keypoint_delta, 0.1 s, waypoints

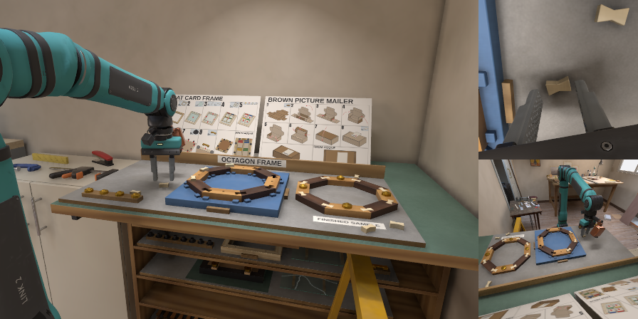R -230 292 868, -1 100 0, -100 -1 -4, 39. Base. Camera 338, 0 26 96, 100 -1 0

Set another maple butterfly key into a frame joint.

R500516499499501502499501501 B500500500
